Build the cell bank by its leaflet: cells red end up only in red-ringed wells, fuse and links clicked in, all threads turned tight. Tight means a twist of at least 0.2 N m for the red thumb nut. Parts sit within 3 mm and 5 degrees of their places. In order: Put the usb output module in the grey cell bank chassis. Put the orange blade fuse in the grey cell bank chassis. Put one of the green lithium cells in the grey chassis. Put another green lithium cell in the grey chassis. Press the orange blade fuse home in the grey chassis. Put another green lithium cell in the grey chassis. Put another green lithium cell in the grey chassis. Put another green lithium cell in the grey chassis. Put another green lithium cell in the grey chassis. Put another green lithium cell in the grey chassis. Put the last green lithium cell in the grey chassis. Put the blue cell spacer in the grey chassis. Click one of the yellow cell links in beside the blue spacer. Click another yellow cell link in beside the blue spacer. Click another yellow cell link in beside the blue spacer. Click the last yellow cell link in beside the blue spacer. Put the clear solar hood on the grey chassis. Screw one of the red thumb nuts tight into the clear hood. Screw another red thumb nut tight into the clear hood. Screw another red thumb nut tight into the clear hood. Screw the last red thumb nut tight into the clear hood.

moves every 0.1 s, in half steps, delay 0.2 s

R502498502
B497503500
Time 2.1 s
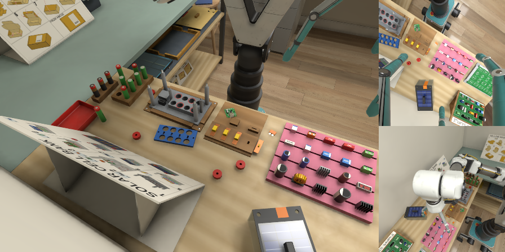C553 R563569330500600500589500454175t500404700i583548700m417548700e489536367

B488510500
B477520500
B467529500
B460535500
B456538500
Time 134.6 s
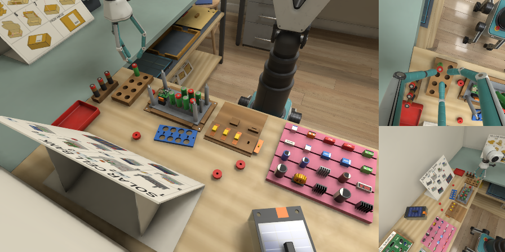C553 R441620421500600499575499434029t500480700i518510700m482510700e455563511

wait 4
R504496500
hold
hold
R504516500
R504536500
R504542500
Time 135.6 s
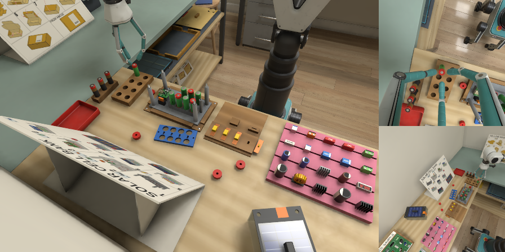C553 R440623422500600500574500433029t500480700i518510700m482510700e455563512

R504536500
R504522500
hold
hold
hold
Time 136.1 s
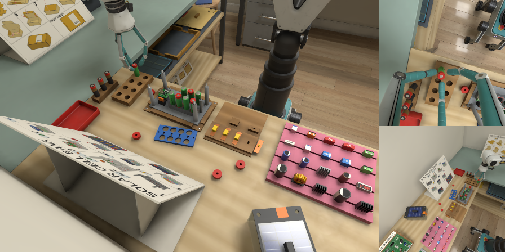C553 R441630422500600500574500433029t500480700i518510700m482510700e455563513

hold
Rt500503500i497499500m503499500
Rt500505500i496498500m505498500
Rt500505500i496497500m505497500
Rt500504500i496497500m504497500
Rt500505498i494497498m505497498
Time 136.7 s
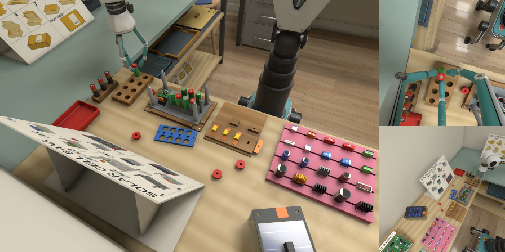C553 R441630422500600500574500433021t500483700i515509700m485509700e455563513

Rt500502500i498499500m501499500
Rt500503499i496498499m504497499
Rt500507498i491494497m510494497
Rt500511496i486492494m515492494
Rt500510497i488493495m513493495
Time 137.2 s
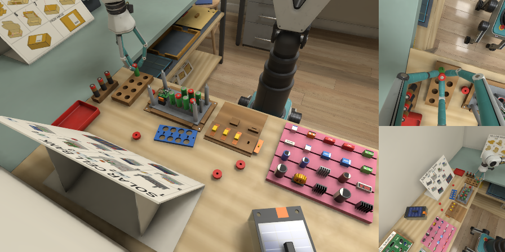C553 R441630422500600500574500433015t500486699i512507700m488507700e455563513

R502494502t500508498i489493496m511494496
R502486502i490493496
R502472500i490494496m510494496
R502444500t500507497i491495496m509494496
R506416499t500506498i492495497m508495497
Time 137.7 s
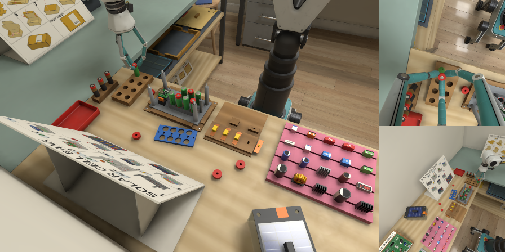C553 R440629422500600500574500433014t500487699i512506699m489507699e455563513

R518388488502496500500i493495497m507495497
R538374472502488500500t500508498i490494496m510494496
R569388444502474500500t500510497i488493495m512492495
R596414421500462500500e471484410
R619444406500456500500t500509497i489493496m512493495e473480394
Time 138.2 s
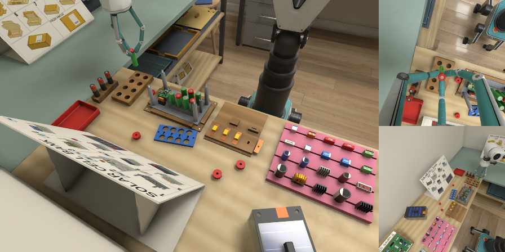C553 R443611419500600500577500436014t500487699i512507699m489507699e454562509

R628464397500452500500m511493495e476480386
R632484394500450500500e481484377
R632502396500452498500e490486374
R616532410500460498500
R596562427500470498500
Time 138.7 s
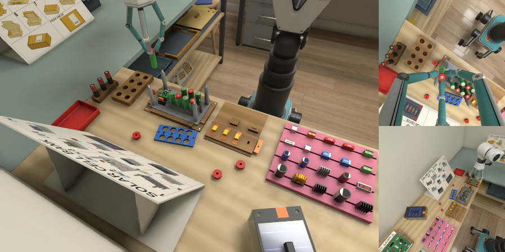C553 R466602400499600500593501463014t500487699i512507699m489506699e448559487

R562582455
R533582478
R513556494498496500500
R506530501
hold
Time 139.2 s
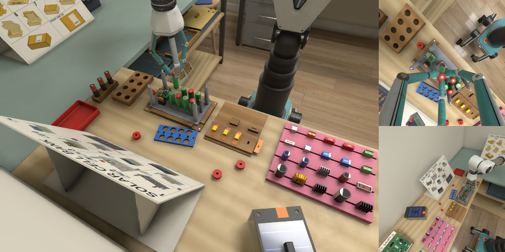C553 R481615388500600501598500478013t500487699i512507699m489506699e448561470

Rt500510497i488492496m512492496
hold
hold
R504514500t500509497i490493495m511493495
R504530500t500507498i491494496m509494496
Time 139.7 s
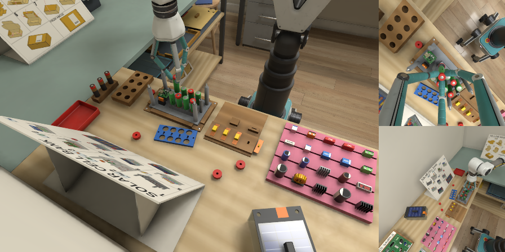C553 R481618388500600500598500479013t500487699i512506699m489506699e448563471

R504540500t500506498i493495497m507495497
R502538500
R504536502t500507498i491494497m509494497
R504532502t500508497i490493496m510494496
R504522502t500509497m510493496
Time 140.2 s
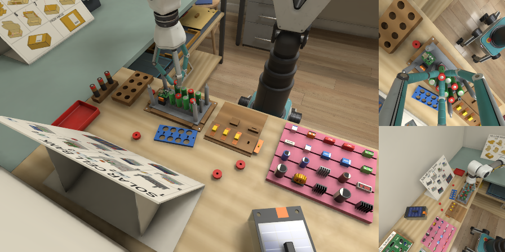C553 R481624388500600500598500479014t500486699i512506699m489506699e448565471

hold
Rm511493495
Rt500509497i489493495
hold
Rt500510497i488492495m511492495
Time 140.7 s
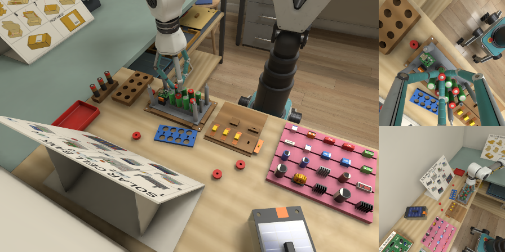C553 R482628388500600500598500479014t500487699i512506699m489506699e448567472

Rt500505499i494496498m506496498
R502496500t500499500i500500501m500500501
Ri501501500m499501500
Rt500499500i501501500m499501500
R502492500t500498499i502501499m498501499
R504484500t500497500i502501500m498501500
R504474500i502501500
R504462500m498501500
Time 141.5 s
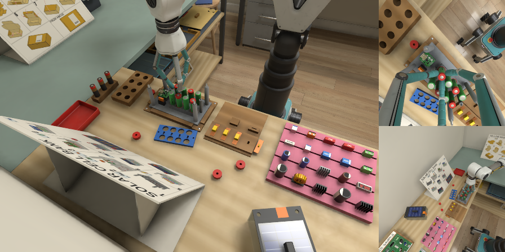C553 R481627388500600500598500479019t500484699i514508699m487508699e448567472

R502464500i501501500
R502474500m498501500
Rt500499500
hold
hold
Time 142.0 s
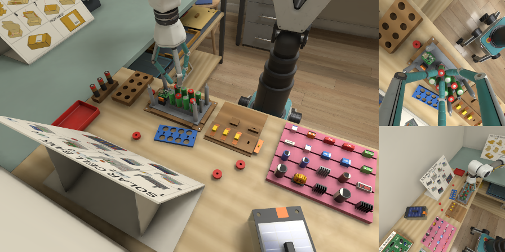C553 R482622388500600500598500479023t500482699i516509699m484509699e448565472

hold
R498482484t500494500i506504500m494503500
R493470463500502500500t500488500i511506500m490506500e502484468
R485470428t500484500i514508500m486508500
R478480401500504500500t500483500i515509500m485509500
R473500380t500487500i512507500m487507500
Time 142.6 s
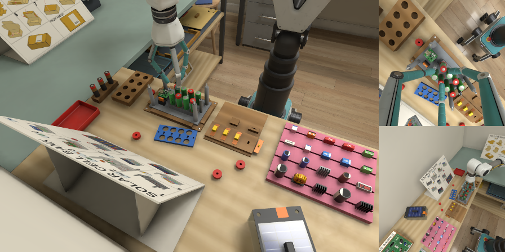C553 R481620386500600500598500479036t500475699i521512699m479512699e448564469

R472520372498504502500
R473544380498504502500
R477564396498504502500
R483572427498504502500
R489566456e509526473
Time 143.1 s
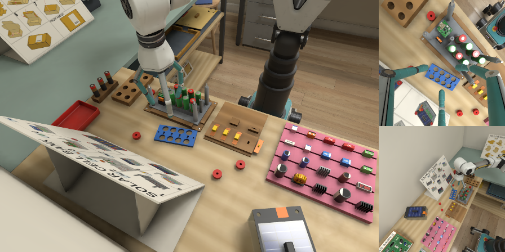C553 R475621363501600500597499477074t500457699i537521699m462522699e451565450

R496546481
hold
hold
hold
hold
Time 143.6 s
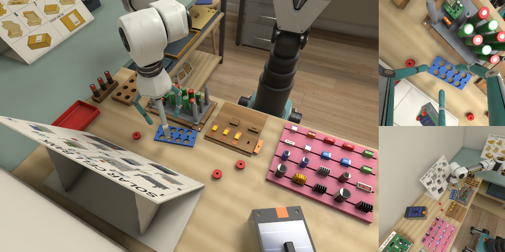C553 R473632353500600500597500475074t500457699i537522699m462522699e453569443

hold
R504518500
R504538502
R504554502
R502554500500500500500
R502544502
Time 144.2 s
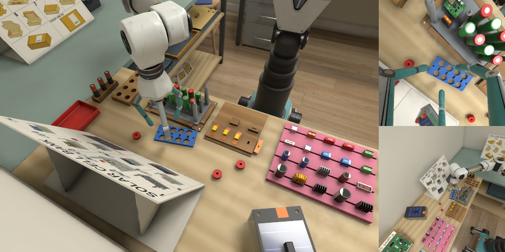C553 R473634353500600500597500475074t500457699i537522699m462522699e453570443

R504530500
R502516500
hold
hold
Rt500503500i498499500m502499500
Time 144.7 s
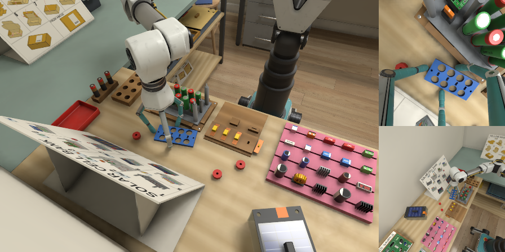C553 R473644353500600500597500475074t500457699i538522699m462522699e453574444

Rt500505500i496498500m504498500
hold
Rt500505500m504498500
R504500502t500505500i496498500m504498500
Rm504498500
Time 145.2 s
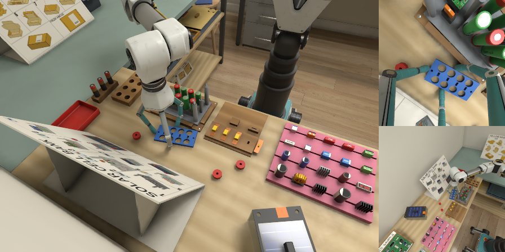C553 R473644353500600500597500475069t500460699i536521699m465520699e453574444

Rt500499500m504498500
Rt500503500i496498500
Rt500507499i490495499m510495499
Rt500510498i489494498m511494498
R502498500i488493498m512494498
R502490500
R502478500i488495498
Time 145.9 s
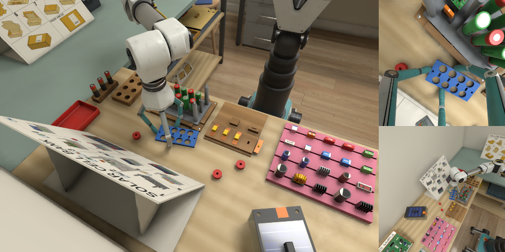C553 R473644353500600499597500475063t500465699i535520699m467519699e453574444

R502456500t500504500m512495498
R504432500i487496498
R504402500e499458496
R505380505500502500500e498446498
R511370526500508500500
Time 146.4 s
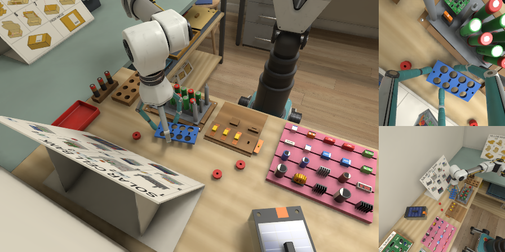C553 R473637353500600499597500475061t500467699i534519699m467518699e453572444

R519374555502516500500
R527400590502524500500i487496498m513496498
R536430617502528500500
R540470630502530500500
R541500626502528500500e481496604
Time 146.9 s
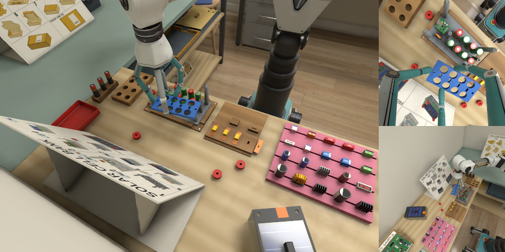C553 R475614362500600499594500466061t500467699i534519699m467518699e452562447

R530528596502520498500i488497498m513497498e487508585
R521544561502512498500
R512538530
Rm513497498
R504506502t500503499
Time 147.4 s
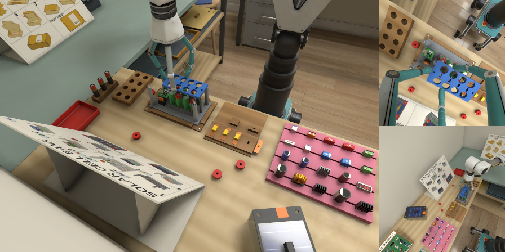C553 R481617382500600500588500452061t500467699i534519699m467519699e448562465

Ri487497498
hold
hold
R496514503498500498500i487498499m513497498
R491528507497498496500
R491534509t500502500i487497498
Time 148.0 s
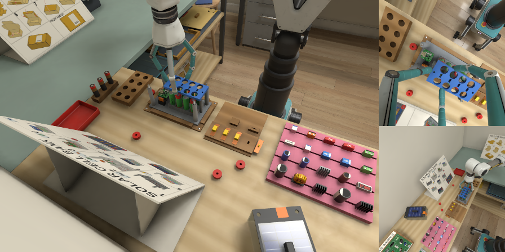C553 R481619383500600500588500452061t500467699i534520699m467519699e448563466

R495530505m513497498
R500524502
R502520500i487497498
hold
R504506500
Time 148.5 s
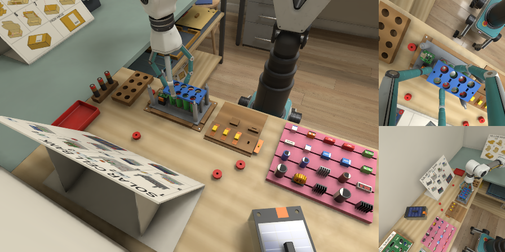C553 R480624384502600499588498453061t500467699i534520699m467519699e448566470

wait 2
Rt500502500i490498499m510498499
Rt500501500i497499500m503499500
Rt500499500i501500500m499500500
Rt500499500i501501500m499501500
Rt500498500i501501500m499501500
Rt500497500i502502500m498502500
Rt500492500i505503500m495503500
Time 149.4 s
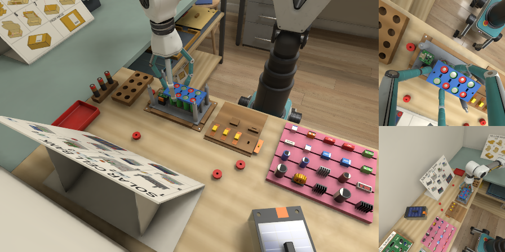C553 R480626384502600499588497453063t500466699i535520700m465519700e448566470

Rt500489500i506504500m494504500
Ri504502500m496502500
Ri501500500m499501500
R502496502i499499500
R502488502
